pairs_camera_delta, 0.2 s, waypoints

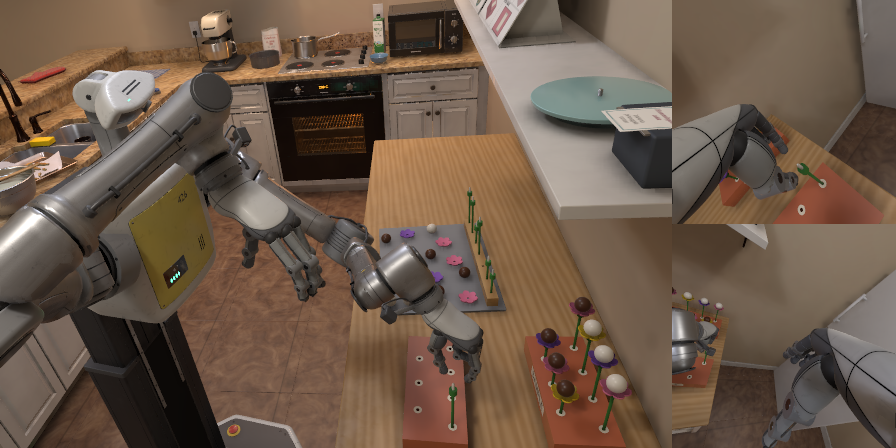R -78 65 721, 11 84 53, 80 24 -55, 104, tips 9 -10 133, 25 112 135, 7 113 135, -11 113 131. L 229 283 958, 9 86 50, -87 -17 46, 18, tips 15 -26 134, 17 -74 136, 7 -48 72, -11 -46 65. Base. Camera 1776, -11 -84 -53

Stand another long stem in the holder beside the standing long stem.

R: position x=+0 y=+0 z=+0 thumb thumb_x=+0 thumb_y=+0 thumb_z=+0 index index_x=+0 index_y=+0 index_z=+0 | L: position x=+11 y=-27 z=+23 rotation rx=-0.2 ry=-1.7 rz=-1.1 grip=+10 thumb thumb_x=-1 thumb_y=+7 thumb_z=+0 index index_x=-1 index_y=-6 index_z=+0 middle middle_x=+0 middle_y=+1 middle_z=+5 ring ring_x=+0 ring_y=+1 ring_z=+5 | base forward=+0 left=+0 turn_left=+0.0
